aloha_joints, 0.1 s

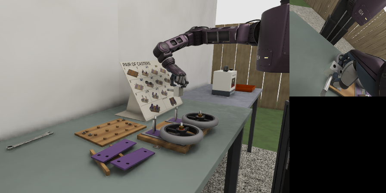R joints 94 43 -110 91 129 -82 -108, 418 -149 149, 0 0 -100, -84 55 0, 13, tips 14 21 91, 14 56 92, 6 37 53, -8 35 47, -18 34 43. Torso joints 708. Base. Camera 493 803 307, 9 -97 -21, -100 -9 1
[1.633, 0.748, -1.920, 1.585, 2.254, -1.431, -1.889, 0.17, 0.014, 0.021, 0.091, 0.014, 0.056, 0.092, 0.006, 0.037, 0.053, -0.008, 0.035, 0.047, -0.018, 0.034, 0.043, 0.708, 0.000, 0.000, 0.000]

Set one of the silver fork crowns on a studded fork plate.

[1.702, 0.529, -2.061, 1.512, 2.349, -1.392, -2.035, 0.00, 0.014, 0.028, 0.088, 0.016, 0.046, 0.087, 0.006, 0.038, 0.053, -0.008, 0.035, 0.048, -0.018, 0.035, 0.043, 0.709, 0.000, 0.000, 0.000]
